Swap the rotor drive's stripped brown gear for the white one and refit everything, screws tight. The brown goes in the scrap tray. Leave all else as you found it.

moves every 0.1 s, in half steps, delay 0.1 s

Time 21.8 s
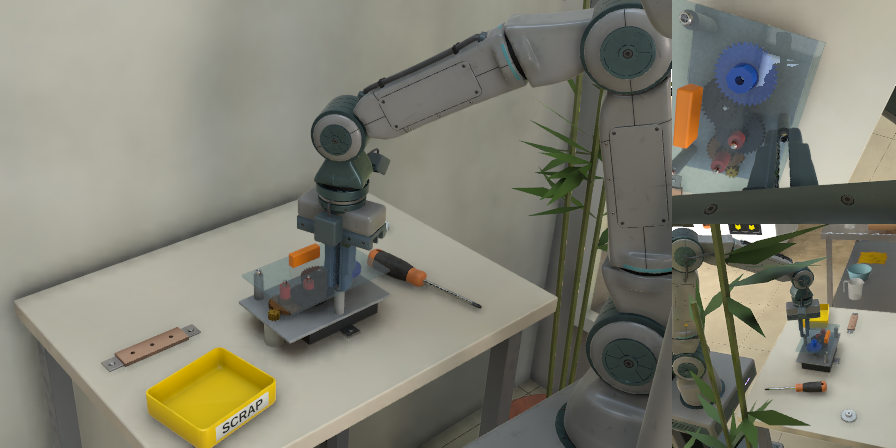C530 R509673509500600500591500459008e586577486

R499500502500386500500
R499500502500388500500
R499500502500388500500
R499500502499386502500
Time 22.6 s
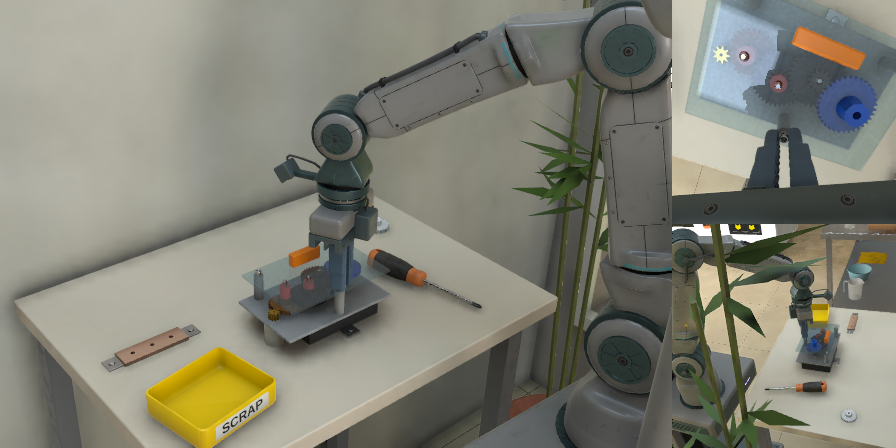C530 R509673509500600499532500595008e586577487

R496500501500388502500
R496500501500388502500
R498500500499386502500
R498500500499386502500
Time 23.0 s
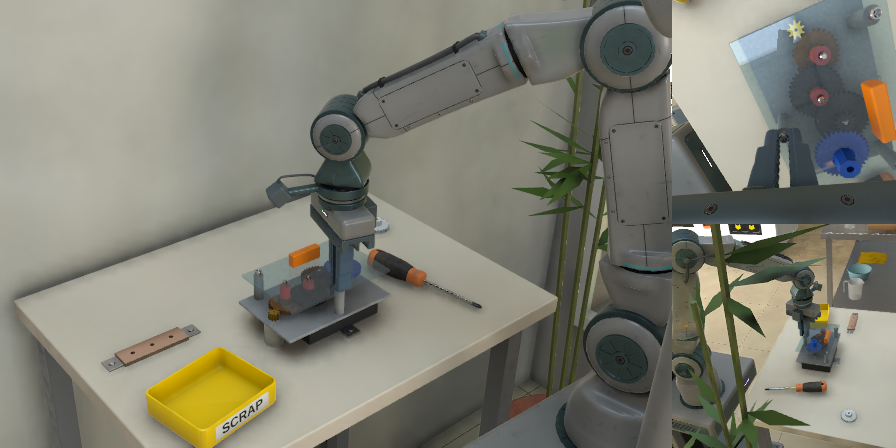C530 R509673509501600500452501588008e586577488

R498500500500386502500
R498500500500388500500
R498500499498388500500
R500500498498386500500
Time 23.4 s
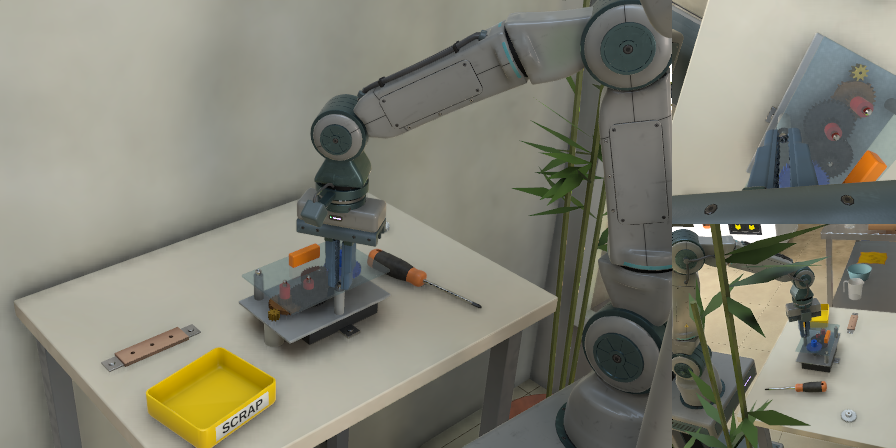C530 R509673509501600500403501523008e586577488

R500500498500386500500
R500500498500388500500
R500500500498388500500
R500500500498386500500
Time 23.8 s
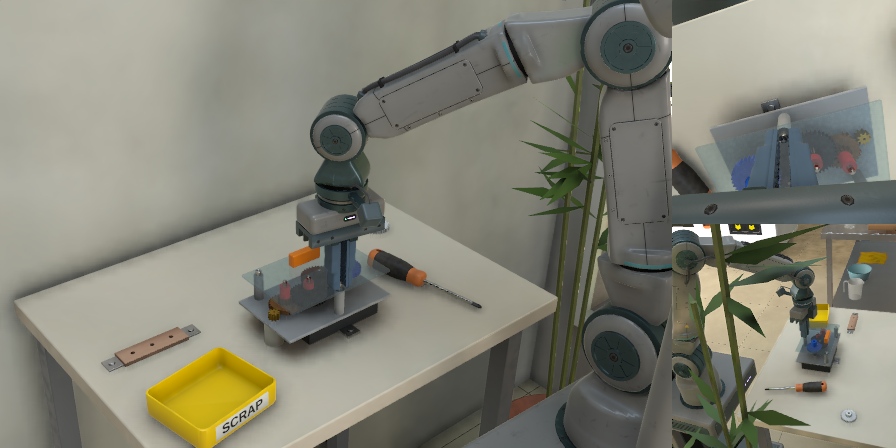C530 R509673509500600501418501443008e587577489

R502500500498402500510
R502500500500480500507
R500500500500564500500
R500500500500604500500
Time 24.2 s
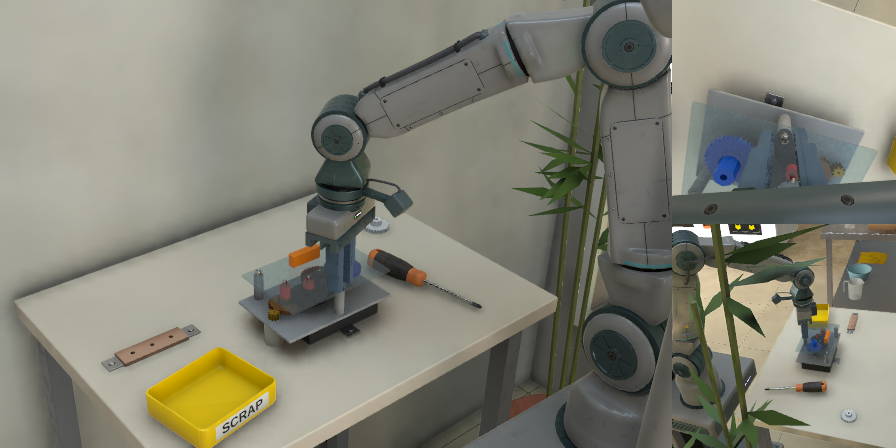C530 R509673509500600500445500417018e587577490

R500500500500612500500
R500500500500614500500
R500498500502614500500
R500498500502612500500
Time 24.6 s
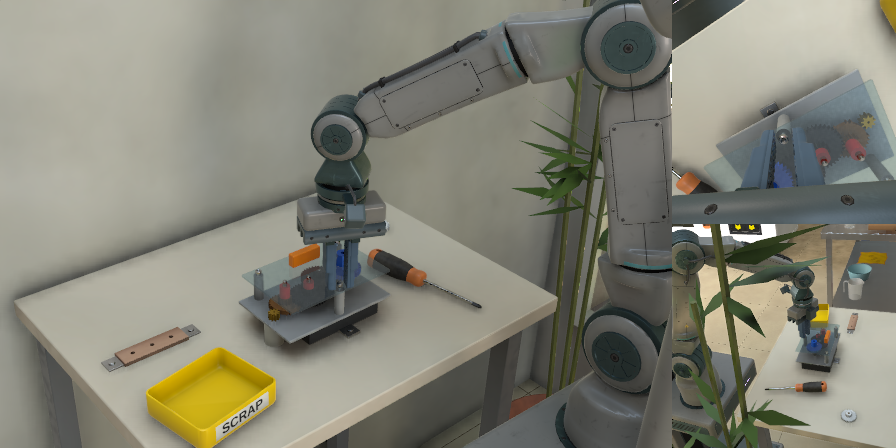C530 R509673509500600500401500485015e587577489

R500500500500612500500
R500500502500612500500
R500500500500612500500
R500500498500614500500
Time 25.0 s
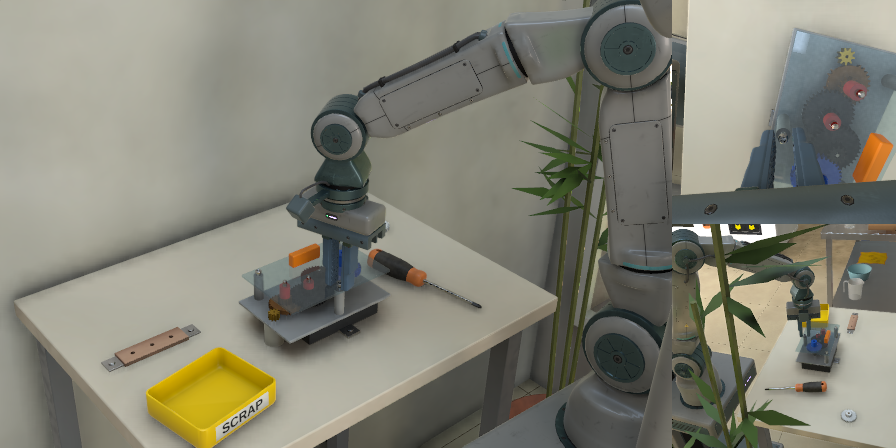C530 R509673509500600500422500562015e586577488

R500500500500614500500
R500498500502612500500
R500498500501612498500
R500500500500612500500
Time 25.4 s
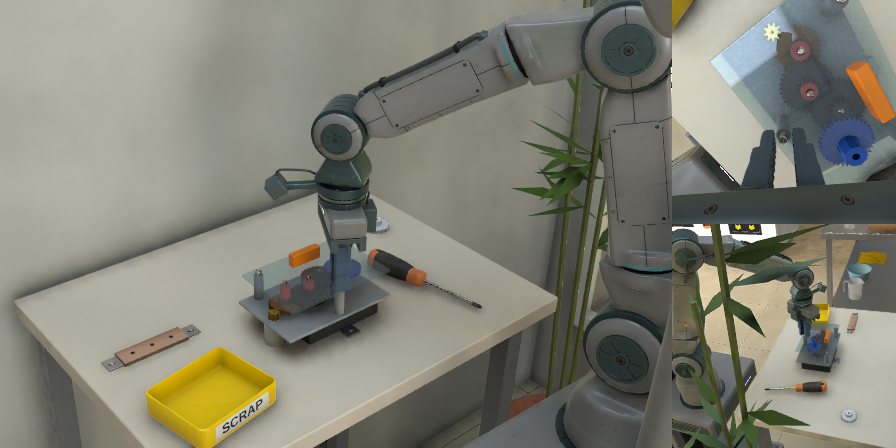C530 R509673509500600500494500600015e586577487

R500502502500614500500
R502500500500614500500
R500500500500612500500
R500500500500612500500
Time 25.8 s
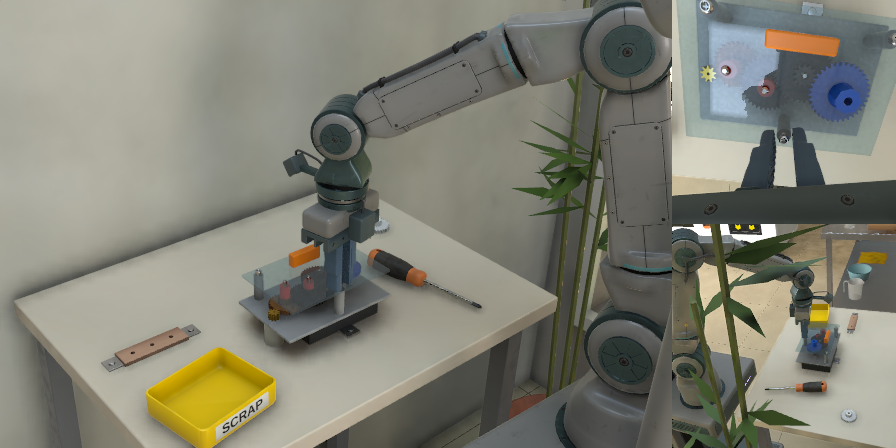C530 R509673509500600500570500572015e586577487

R500498500500612500500
R500498500500612500500
R500500500500614500500
R500500500500614500500
